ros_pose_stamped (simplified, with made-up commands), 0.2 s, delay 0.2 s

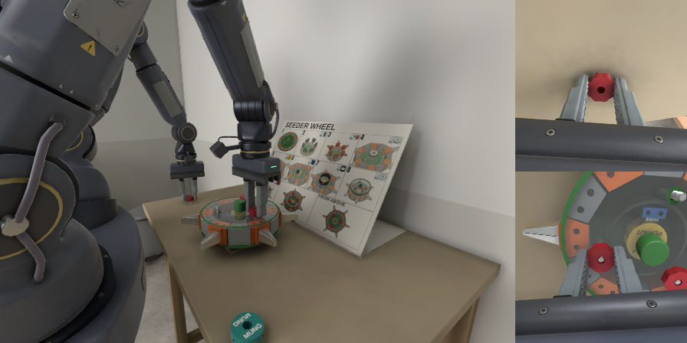R 416 -39 88, 0 0 -100, -21 98 0, 26. L 351 329 16, 0 0 -100, -98 22 0, 26. Base. Camera 175 -487 300, 47 85 -24, 87 -49 -2
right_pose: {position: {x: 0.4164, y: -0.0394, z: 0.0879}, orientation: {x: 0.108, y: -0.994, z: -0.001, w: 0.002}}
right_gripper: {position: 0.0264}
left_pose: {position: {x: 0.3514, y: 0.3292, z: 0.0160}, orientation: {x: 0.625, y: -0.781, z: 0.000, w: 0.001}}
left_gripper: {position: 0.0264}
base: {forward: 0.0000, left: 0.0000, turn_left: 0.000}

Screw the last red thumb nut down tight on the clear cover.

right_pose: {position: {x: 0.4149, y: -0.0381, z: 0.0885}, orientation: {x: -0.349, y: -0.937, z: -0.001, w: 0.001}}
right_gripper: {position: 0.0004}
left_pose: {position: {x: 0.3514, y: 0.3294, z: 0.0154}, orientation: {x: 0.624, y: -0.781, z: 0.000, w: 0.000}}
left_gripper: {position: 0.0000}
